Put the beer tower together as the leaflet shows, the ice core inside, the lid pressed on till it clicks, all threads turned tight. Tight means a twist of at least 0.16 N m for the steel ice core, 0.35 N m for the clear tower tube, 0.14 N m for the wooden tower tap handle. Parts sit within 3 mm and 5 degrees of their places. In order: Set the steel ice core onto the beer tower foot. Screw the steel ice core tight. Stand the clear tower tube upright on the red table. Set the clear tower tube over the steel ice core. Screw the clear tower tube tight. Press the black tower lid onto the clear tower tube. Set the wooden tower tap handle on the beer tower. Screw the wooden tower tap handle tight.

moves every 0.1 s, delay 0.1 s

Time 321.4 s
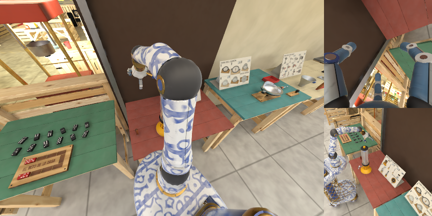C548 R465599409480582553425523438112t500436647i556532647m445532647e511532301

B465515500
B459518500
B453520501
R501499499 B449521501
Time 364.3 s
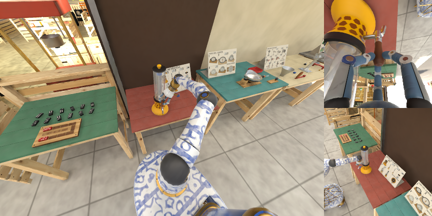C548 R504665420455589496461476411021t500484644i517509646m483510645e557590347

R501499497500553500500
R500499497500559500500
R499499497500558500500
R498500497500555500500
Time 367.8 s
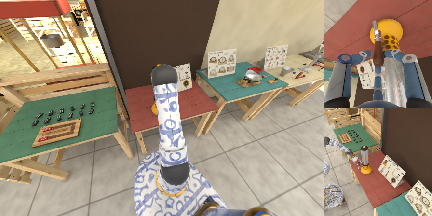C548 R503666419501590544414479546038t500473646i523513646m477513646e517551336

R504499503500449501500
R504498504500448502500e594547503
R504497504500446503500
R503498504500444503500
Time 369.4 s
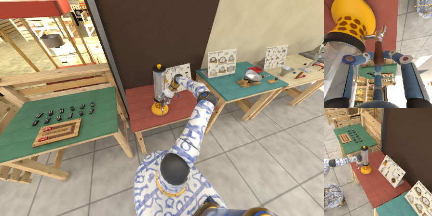C548 R504665420455589495462477410025t500480645i518510646m481510646e556592348

Rt500517491i476486485m525486484
Rt500514493
hold
R501499500500515500500
R501499499500538500500i477488486
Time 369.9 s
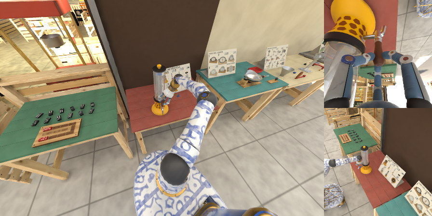C548 R503665420455589498456476413021t500484644i517509645m483510645e557590347

R501498497500554500500
R500499497500559500500
R499500497500558500500
R498500497500556500500
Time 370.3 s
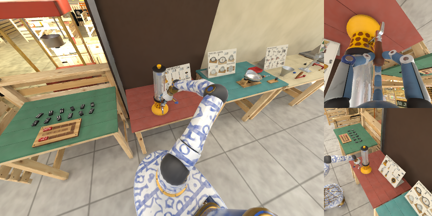C548 R503665420468589531407477470021t500483644i517509645m483509645e552567338

R498500498499552500500
R498500499499550499500
R497499500500550499500
R497499501500552499500
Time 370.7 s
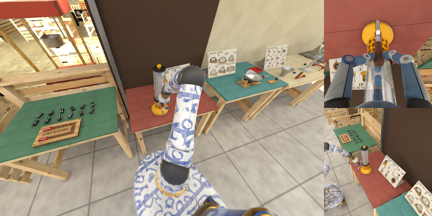C548 R503665419496590544411477539021t500483644i518509645m483509645e517551336

R497499502500554499500e419506498
R496499502499557499500i475489485
R497499503499559499500m522488486
R497499503499560499500
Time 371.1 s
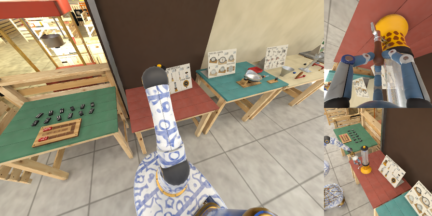C548 R503665419529590533466477591021t500482644i518508645m484509645e490556336

R497499503500552498500
R498500502500530498500t500515492i474492485
hold
hold
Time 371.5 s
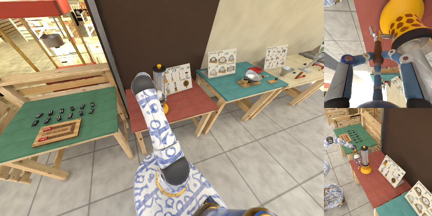C548 R503665420543589516512477597022t500482644i518507645m484508645e482565341

Rt500514493i479492488m519491489
Rt500506498i490497496m508496496
Rt500499500i501500500m499500500
Rt500499500
Rt500499500i501501500m499501500
Rt500499500i501502500m499501500
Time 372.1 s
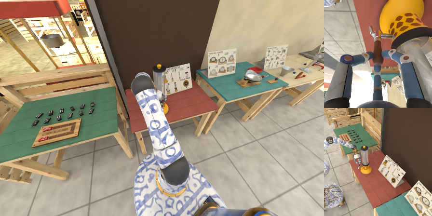C548 R503664420543589516512477597027t500478645i520508645m481509645e482565341

Ri501502500m498502500
Rt500499500i501501500
Rt500499499
hold
R500500499500498500500i501501500m499501500
R501500499500481500500t500498501i502502500m498502500
R502499498500459500500t500497502i502503501m498502501
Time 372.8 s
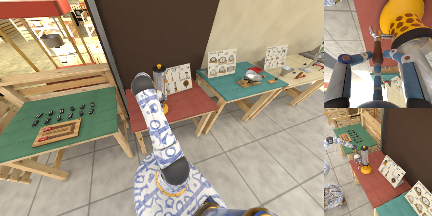C548 R503665420542589518508477597030t500477644i521510645m480511645e482563339

R504498497500445500500t500497502m498502501
R504499498501441500500t500498501i501502501
R504500499500440501500
R504500499500442501500t500499500m499501500
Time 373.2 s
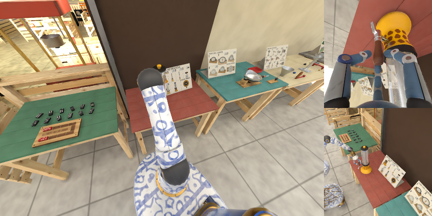C548 R503665420518589541438478575036t500474646i523512646m478513646e500552335

R505499500500444501500i500501500
R504500501500448501500
R504499503500449502500e599532503
R504498504500448502500e592547503
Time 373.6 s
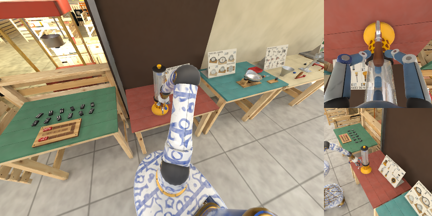C548 R503666419485590541403479510038t500473646i523513646m477514646e537557337

R504497504500446503500
R504498505500444503500
R504500505500443503500
R502501505500442502500
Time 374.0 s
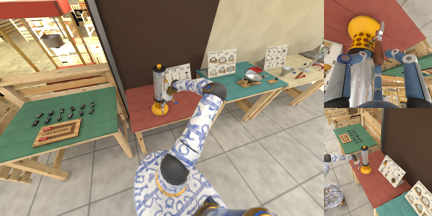C548 R503665420460590518424478439038t500473646i523514646m477514646e559581342

R500501502500456502500
hold
hold
R501500499500500500500
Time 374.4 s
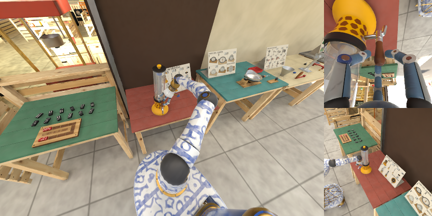C548 R503665420455589496462477410038t500473646i523514646m477514646e557592348

hold
Ri499499500
Rt500506500i495497500m505497500
Rt500511500i491495500m509494500
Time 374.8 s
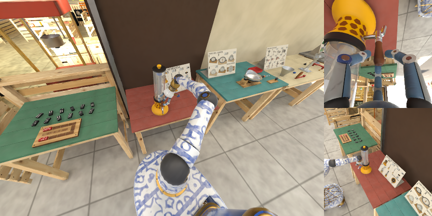C548 R504665420455589496462477410036t500474646i522513647m477513646e557592348

Rt500504499i495497498m505497498
R500500500t500510496i486492493m514492493
Rt500514492i478487486m522488486
Rt500517491i475486484m525486484
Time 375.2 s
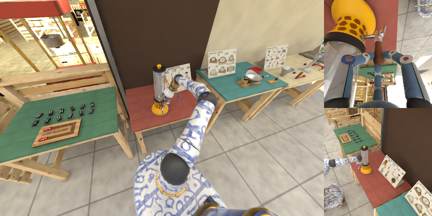C548 R504665420455589496462477410022t500483644i517509645m483510645e557592348

Rt500515492
Rm524487485
R501499500500517500500
R501499499499540499500
R501499497499555500500
R500499497500558500500
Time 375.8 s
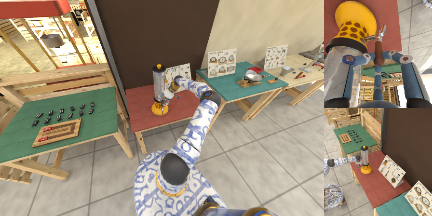C548 R503666420457590511433477430021t500484644i517510645m483510645e559580341

R499500497500556500500
R498500498500555499500
R498500498500553499500
R497500499500551500500
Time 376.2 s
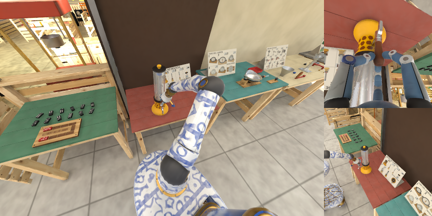C548 R503666420479590539403477499021t500484644i517509645m483510645e535556337

R497500500500551500500
R497499501499552499500e410495497
R496499502499554499500
R497499503499557499500i474488485
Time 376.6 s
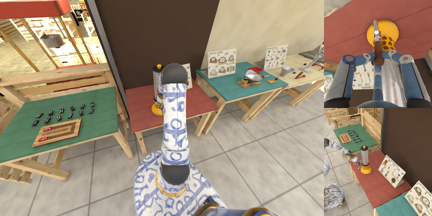C548 R503665419509590543427477564021t500483644i518508645m484510645e501552335

R497500503500560499500
R497500503499560498500i473490484m521488486
R497500503499550498500
R498500502500527499500
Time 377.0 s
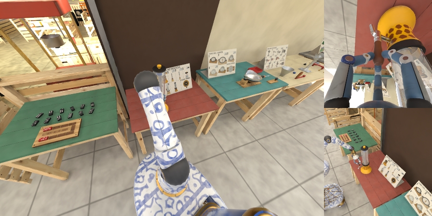C548 R503665419539590521498478597021t500482645i518507645m484509645e483564340

R499500501500508499500i474491485
hold
hold
Rt500509496i485495493m513493494
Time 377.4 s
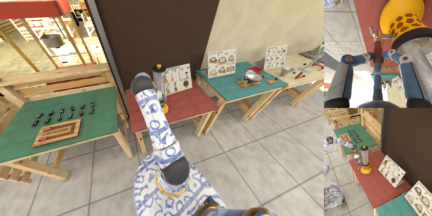C548 R503665420543589516512477597022t500482645i518507645m484508645e481566341

Rt500501500i498499500m501499500
Rt500499500i501500500m500501500
Rt500499500i501501500m499501500
Rt500499499i501502499m499501499
Rt500499499i502502499m498501499
Rt500498500m498502500
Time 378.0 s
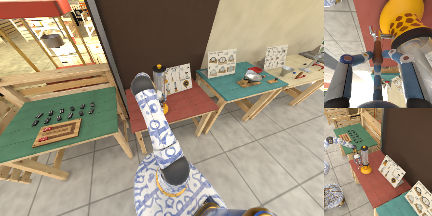C548 R503665420543589516512477597027t500478645i520509645m481509645e481566341

Rt500498500i502501500m499501500
R501500499500489500500t500499500
R502500498500468500500t500499500i501502501m498501500
R503499497501451500500t500498501i501503501m497502501
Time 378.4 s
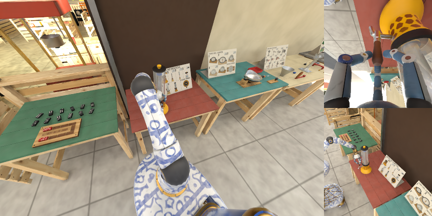C548 R503665420541589520500478597031t500476645i522510645m480510645e483562338

R504499497501444500500i501503501
R504500498500443500500t500498501i501502501m498502501
R504500499500443500500t500498501
R504500500500444501500
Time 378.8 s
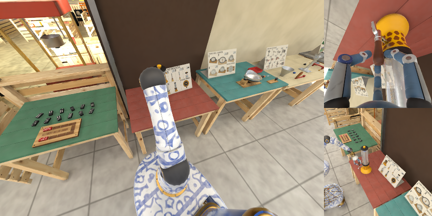C548 R503666419515589542431479569036t500474646i523513646m477512646e502551335

R504500501500446501500
R504499502500448502500
R504498503500449502500e598539503
R505497504500449502500
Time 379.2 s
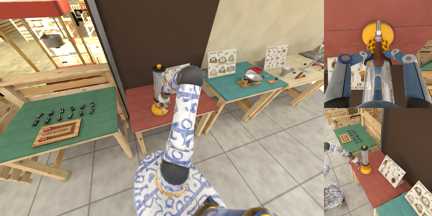C548 R503666419481590539402479502037t500473647i523513647m477513646e541559337

R503498504500448503500
R503499504500445503500
R503500504500444502500
R501501503500452502500
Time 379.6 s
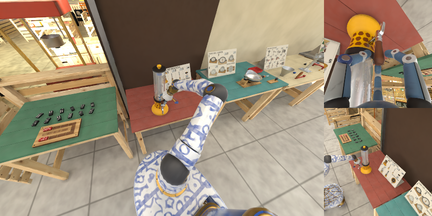C548 R503665420459590515428478434037t500473647i523513647m477513646e559583342

R500501501499474502500
hold
R500500499
hold
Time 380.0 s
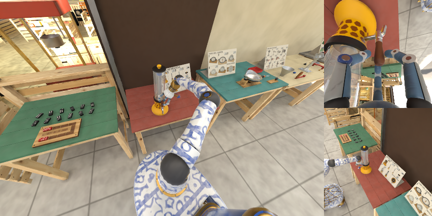C548 R504665420455589500454477414037t500473647i523513647m477513646e558590346

hold
Rt500503500i498499500m501500500
Rt500508500i493496500m506497500
Rt500505500i497499500m503498500
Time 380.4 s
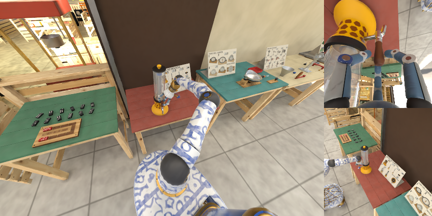C548 R504666420455589500454476414033t500476647i521512647m478513646e558590346

Rt500508497i490494496m510494496
Rt500503500i499500500m500500501
Rt500504499i494497498m505497498
Rt500510496i484491492m515492493
Rt500517491i475486485m525486485
R500500500500502500500t500518490i474485483m526486484
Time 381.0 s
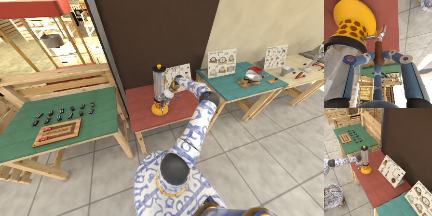C548 R504666420455589500454476414022t500484645i518510646m482510646e558590346

R500499499500521499500
R500499498500543499500
R499499497500555500500t500516491m524486484
R499500497500557500500i473487483
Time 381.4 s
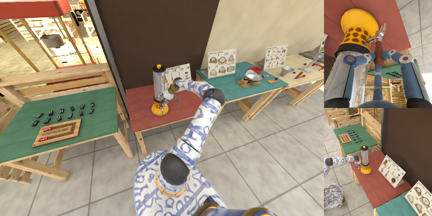C548 R503666420461589522418477447021t500484645i518509646m483510646e558576340

R498500497500554500500i474488484
R497501498500553499500
R497501499499552499500
R496500500499551500500
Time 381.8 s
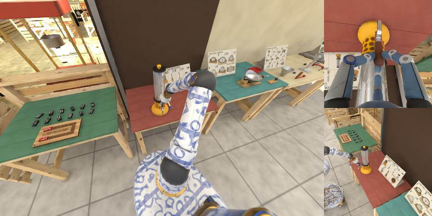C548 R503666419486590542404477518021t500484645i518509645m483510645e529554337

R496500501500553500500
R496499502500556499500e409504496
R495499503500553498500i473489484m523487485e428514499
R496499503500546498500e448519503
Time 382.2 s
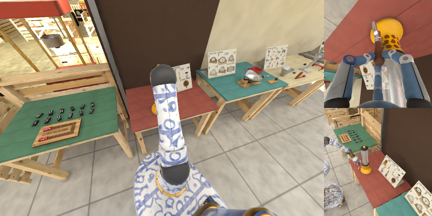C548 R503665419519590540443477579021t500483645i518508645m483509645e496553335

R497499503500538498500e463519506
R497499503499531499500
R498499503499526499500i471493484m522487486
R498500502500522499500
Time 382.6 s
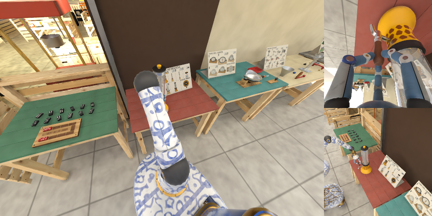C548 R503665419536590526485478596022t500482645i520505645m485510645e485560338

R498500502500520499500t500519490i470495485m520486487
R498500502500518499500
R498500502500512499500i470496485m519484487
hold
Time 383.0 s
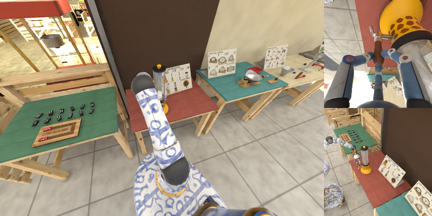C548 R503665419542589517508477597022t500482645i520505645m485510645e482564340

R499500501500502500500
Ri469497485m519484486
Rt501517491i473498487m517487488
Rt500507497i489498496m507494496
Rt500499500i500500501m499500500
Rt500499500i501501500m499500500
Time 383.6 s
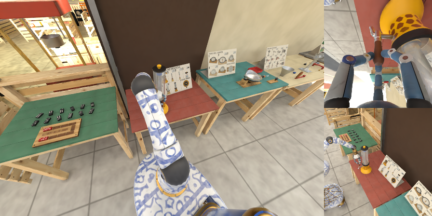C548 R503665420542589517510477597023t500481646i520505645m485511645e482565341

Rt500499500i501502500m499501500
Rt500499500i501502500m498501500
Rt500496499i503503500m496503500
Rt500495499i503505500m495502500
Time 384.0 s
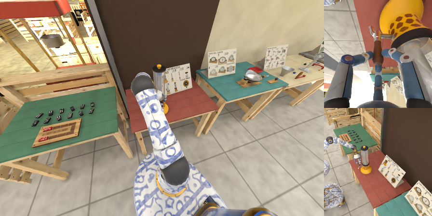C548 R503665420542589517510477597028t500478646i522506646m482511646e482565341

Rt500495500i501505501m496502501
Rt500497501i500504501m497501501
R500500500500499500500i500503501
R500500500500488500500
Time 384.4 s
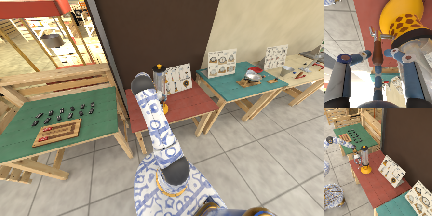C548 R503665420542589517510477597037t500473646i524512647m478514646e482565340

R501499499500475500500i500501500m499500500
R502499498500467500500
R503499498500466500500
R502499499501477500500
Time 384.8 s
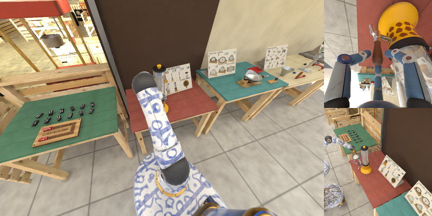C548 R503665420534589530476478594038t500473647i524513647m477514646e487558337

R500499499501490500500
R499500500500498500500
hold
hold
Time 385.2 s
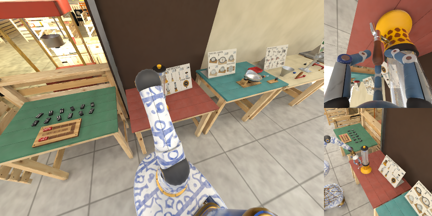C548 R503665420529589535461477589038t500473647i524513647m477514646e489556336

Rt500502500i498500500m501499500
Rt500507500i493497500m506496500
Rt500507500i494497500
Rt500509497i488493495m512493495
